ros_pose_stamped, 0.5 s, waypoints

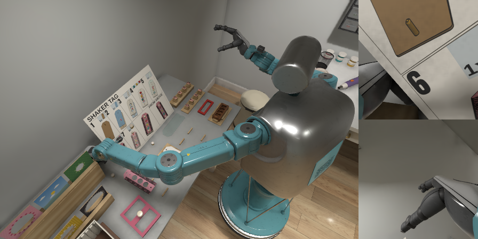R 502 58 422, 52 85 5, 80 -51 33, 96, tips 15 -12 123, 21 106 124, 4 106 125. L 514 734 22, 3 3 -100, -83 -56 -4, 15, tips 17 -26 107, 17 -68 107, 6 -44 74. Base. Camera -120 711 975, 50 -36 -79, -58 -82 0
right_pose: {position: {x: 0.5020, y: 0.0581, z: 0.4223}, orientation: {x: -0.536, y: -0.434, z: -0.682, w: 0.243}}
right_gripper: {position: 0.0960}
right_thumb: {thumb_x: 0.0150, thumb_y: -0.0119, thumb_z: 0.1231}
right_index: {index_x: 0.0212, index_y: 0.1056, index_z: 0.1243}
right_middle: {middle_x: 0.0040, middle_y: 0.1061, middle_z: 0.1253}
left_pose: {position: {x: 0.5141, y: 0.7345, z: 0.0217}, orientation: {x: -0.882, y: 0.471, z: -0.009, w: 0.020}}
left_gripper: {position: 0.0154}
left_thumb: {thumb_x: 0.0170, thumb_y: -0.0255, thumb_z: 0.1068}
left_index: {index_x: 0.0173, index_y: -0.0684, index_z: 0.1073}
left_middle: {middle_x: 0.0062, middle_y: -0.0436, middle_z: 0.0740}
base: {forward: 0.0000, left: 0.0000, turn_left: 0.000}

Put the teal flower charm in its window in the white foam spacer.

left_pose: {position: {x: 0.5196, y: 0.7377, z: 0.0071}, orientation: {x: -0.883, y: 0.470, z: -0.002, w: 0.008}}
left_gripper: {position: 0.0161}
left_thumb: {thumb_x: 0.0167, thumb_y: -0.0261, thumb_z: 0.1063}
left_index: {index_x: 0.0173, index_y: -0.0684, index_z: 0.1072}
left_middle: {middle_x: 0.0062, middle_y: -0.0435, middle_z: 0.0741}
base: {forward: -0.0001, left: 0.0000, turn_left: 0.000}
